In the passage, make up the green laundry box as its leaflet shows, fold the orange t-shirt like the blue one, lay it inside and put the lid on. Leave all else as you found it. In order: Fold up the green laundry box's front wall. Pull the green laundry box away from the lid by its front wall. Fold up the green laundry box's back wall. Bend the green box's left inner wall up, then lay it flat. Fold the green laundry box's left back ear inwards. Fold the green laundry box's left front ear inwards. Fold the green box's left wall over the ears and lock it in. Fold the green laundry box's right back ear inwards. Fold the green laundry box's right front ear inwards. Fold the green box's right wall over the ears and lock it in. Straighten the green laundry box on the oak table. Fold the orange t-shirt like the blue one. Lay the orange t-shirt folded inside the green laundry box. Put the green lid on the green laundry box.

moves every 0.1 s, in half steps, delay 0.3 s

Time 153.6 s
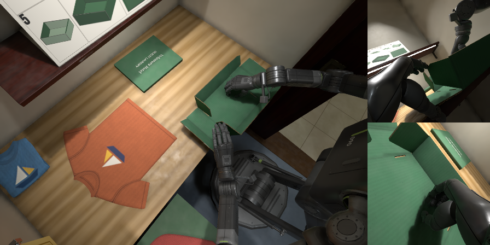C569 R580712368497600500405497530019t516534622i520568624m504568624r488573622l472575610e681678371 L560705315488549586507587451096t516516622i521394624m504394625r487393622l472395602e549664198

L498476511502512500500t497493502
Rt499490502m500503501 L496476511500514500500t497494502
Rt499490502 L494476513500518500500t497494502
L494476515500518500500t496493502
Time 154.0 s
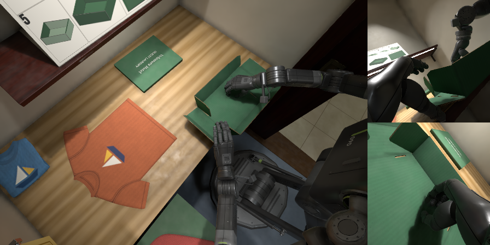C569 R580712368497600500405497530021t516533622i521569624m504569624r488573622l472575610e681678371 L560701316492549587505587451096t516513623i521394624m504394625r487393622l472395602e547662197

L497478517500518500500
Rt498490502 L497478519498518500500
L497478521498520500500
L496478523498520500500
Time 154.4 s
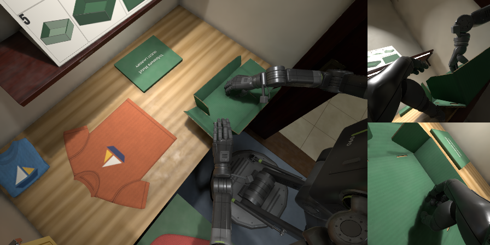C569 R580712369497600500405497531024t517532622i521571625m504570624r488573622l472575610e681678371 L560697317502549587499587451096t515513623i521394624m504394625r487393622l472395602e544658198

L495482521498516500500
R510532498
Lt501495501
Lt501496501
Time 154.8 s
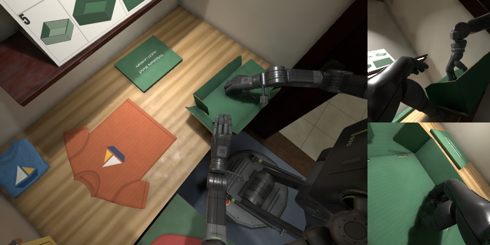C569 R580712369497600500405497531025t517531622i520571625m504571625r488573622l472575610e681678371 L560693320512550586493587451096t513511623i521394624m504394625r487393622l472395602e540654201

Lt502497501
Lt502499501
Lt503499501
hold
Lt503497501
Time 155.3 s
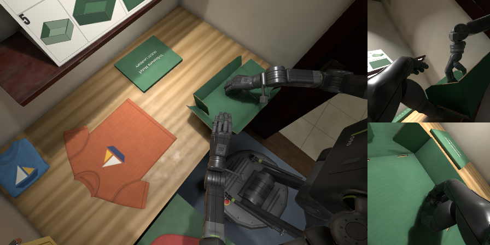C569 R580712369497600500405497531025t517531622i520571625m504571625r488573622l472575610e681678371 L560693321514550585492587451096t513510623i521394624m504394625r487393622l472395602e538653203

L497494505502500500500t503498501
L494488503504500499500
L490484504506500499500t503499500
L490482502508500499500
L490482504508500499500
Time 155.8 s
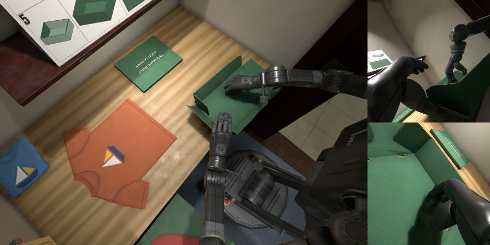C569 R580712369497600500405497531025t517531622i520571625m504571625r488573622l472575610e681678371 L560692321515549586492587452096t515512623i521394624m504394625r487393622l472395602e538653203

L492480503510500498500
L494478503510500498500t500495502
L496478503510500498500t500494502
L497480507510500498500t499492502
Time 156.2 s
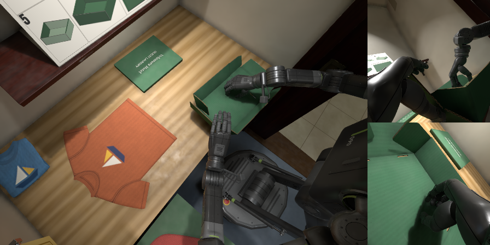C569 R580712369497600500405497531025t517531622i520571625m504571625r488573622l472575610e681678371 L558689321515544588492590456096t517514622i521394624m504394625r487393622l472395602e538652203

L500480510510502498500
L502482514510502496500t500494501
L502482514510502496500t501495501
L505484515510502498500
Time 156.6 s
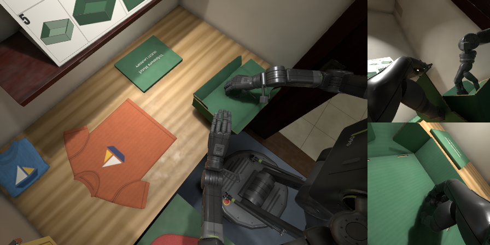C569 R580712369497600500405497531025t517531622i520571625m504571625r488573622l472575610e681678371 L557684321516538591493593463096t515511623i521394624m504394625r487393622l472395602e538652203

L505486517510504498500
L505488519510504498500t501499500
L505490519510502496500
L505492519510502496500e498508523
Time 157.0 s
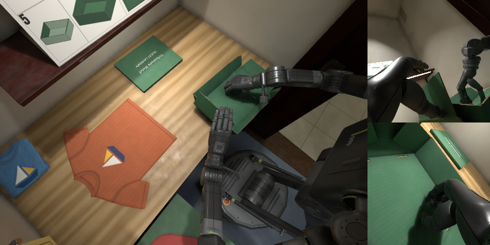C569 R580712369497600500405497531025t517531622i520571625m504571625r488573622l472575610e681678371 L558681323518532593494595469096t515508623i521394624m504394625r487393622l472395602e538653205

L506494521508502499500t502499500
L506494523508502499500
L506496521508502499500
L506498523508504497500t501500500
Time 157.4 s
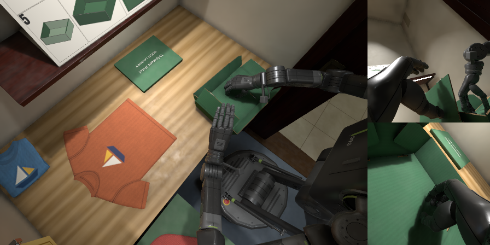C569 R580712369497600500405497531025t517531622i520571625m504571625r488573622l472575610e681678371 L559678326520525595495597475096t515508623i521394624m504394625r487393622l472395602e537655208

L504498526506504499500
L502500522
hold
hold
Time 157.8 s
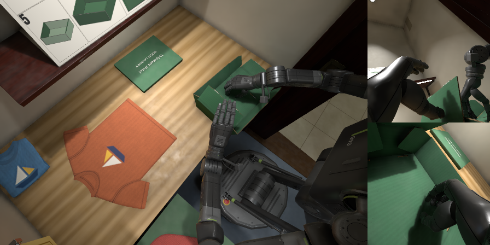C569 R580712369497600500405497531025t517531622i520571625m504571625r488573622l472575610e681678371 L560677330523520595495598481096t516508623i521394624m504394625r487393622l472395602e537657213

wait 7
Lt499500500
hold
hold
hold
hold
L501500504t501500500
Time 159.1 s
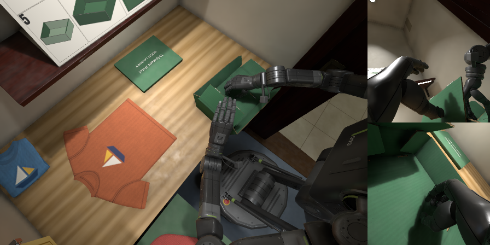C569 R580712369497600500405497531025t517531622i520571625m504571625r488573622l472575610e681678371 L560677332523519595495598481096t515507623i521394624m504394625r487393622l472395602e537658215

hold
hold
hold
hold
Lt502501500
hold
hold
hold
Lt502500500
hold
hold
hold
hold
Lt502501500
hold
hold
Lt503501500
Lt503500500
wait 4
L499502506496502499500t502497502i500504502m500504500r500504500l500503502
L499502508492502499500t502498501i500503501m500502500r500502500l500502501
L499502508488504502500
L497504509486502502500t500500501i500501500m500502500r500502500l500501501
L495508509484502503500t499502501m500503500r500503500
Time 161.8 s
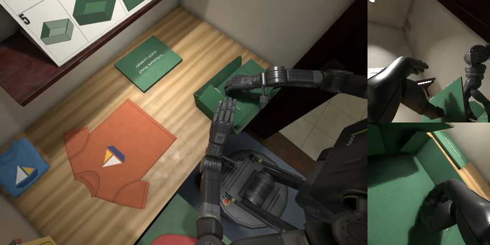C569 R580712369497600500405497531025t517531622i520571625m504571625r488573622l472575610e681678371 L561677332523520595495598481096t516507624i521395624m504395625r487394622l472396602e537658215

L495512509482500503500t499500500m500502500l500502501
L495514507485500505500t499500499i500499499m500505500r500504500
L497512505489500504500i500498499m500504500
L497510505490500502500
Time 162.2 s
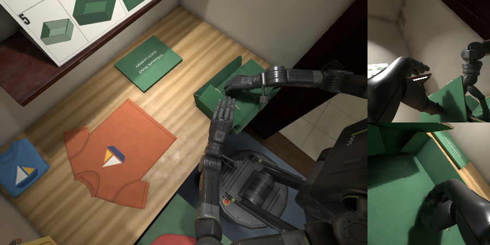C569 R580712369497600500405497531025t517531622i520571625m504571625r488573622l472575610e681678371 L560678333525529592493596472089t516504625i521402627m504398625r487398622l472399604e536655214

L497510507490500502500t501505499i500496498m500504500r500504500l500502501
L497510507490500502500t500507499i500496498
L497512507490500504500t500501500i500493498m500500499l500502501
L497516505490500502500t499498500i500495499m500499500
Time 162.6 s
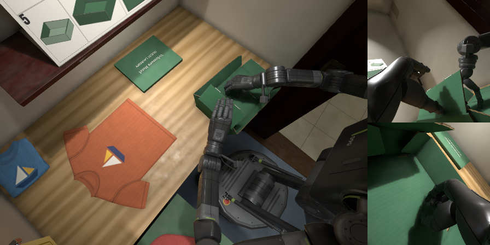C569 R580712369497600500405497531025t517531622i520571625m504571625r488573622l472575610e681678371 L560681333524538589491592463083t515501626i521405627m504402625r487401622l472401605e535653214

L495518505490500502500t499499499
L495516507490500502500m500501500
L497514509490500504500t498504499i501500500
L497516509490500504500t498503499i500502500m500503500r500501500l500501501
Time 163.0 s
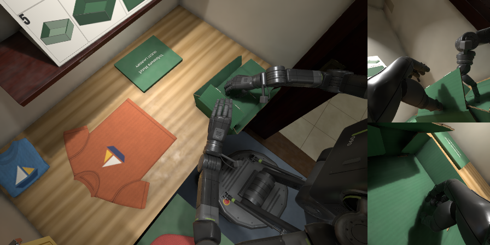C569 R580712369497600500405497531025t517531622i520571625m504571625r488573622l472575610e681678371 L559682333523544587489590457077t516495627i521402627m504404625r487405622l473403606e534651213

L497518509490500504500t497502499i500504500m500504500r500503500l500502501
L497520509490500504500t497500499i500505500m500505500r500504500l500503501
L497518509490500504500t497498499i500508500m500507500r500507500l500506502
L497518509492500503500t497496499i500510500m500509500
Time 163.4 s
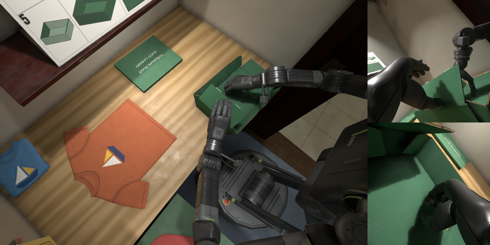C569 R580712369497600500405497531025t517531622i520571625m504571625r488573622l472575610e681678371 L559685333523550583488587451069t518488626i521402626m504405625r487405622l473404607e533650213

L497516509492500503500t497498499i500509499
L498514511490498504500t497504500i500505499m500503500
L498508513487498504500t496514501i500499499m500498500r500499500
L500508512485498505500t496520502i500496500m500496500l500499500
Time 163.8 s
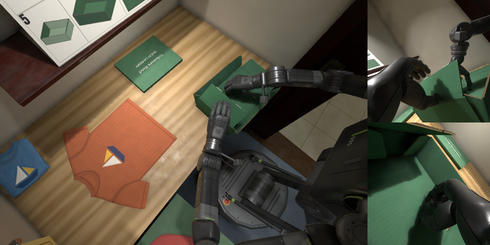C569 R580712369497600500405497531025t517531622i520571625m504571625r488573622l472575610e681678371 L559687333522556580486583446050t519477624i521411626m504414625r487412621l473410609e533649214

L498510513485496505500t496516502i500502500m500501500r500505500l500504500
L498514513483496505500t495524501i500498500m500497500r500499500l500499500
L496516513481496505500t495528500
L496518515481498505500t494532499
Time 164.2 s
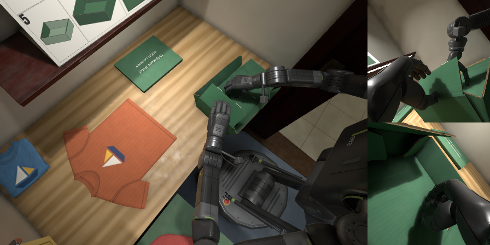C569 R580712369497600500405497531025t517531622i520571625m504571625r488573622l472575610e681678371 L559688334520562576485578440046t519475623i521414625m504415625r487412622l473410609e532648215

L496522513481498505500t492530499i500503500m500503500r500503500l499501500
L496526513479496506500t491537497i500499500m500499500r500499500l500499500
L496528511479496506500t491538497i500498500
L496532511479496506500t490539496
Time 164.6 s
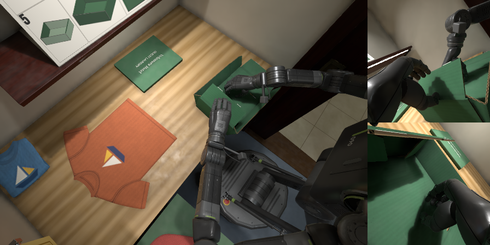C569 R580712369497600500405497531026t517531622i520572625m504571625r488573622l472575610e681678371 L559688336517571569484571431051t519478623i521412625m504412625r487411622l473409609e532647215

L493536509479498506500t490538494
L493540509477498506500e503516516
L491544510477498506500t491533494e503516518
L493548509479500506500t491529495e503516520
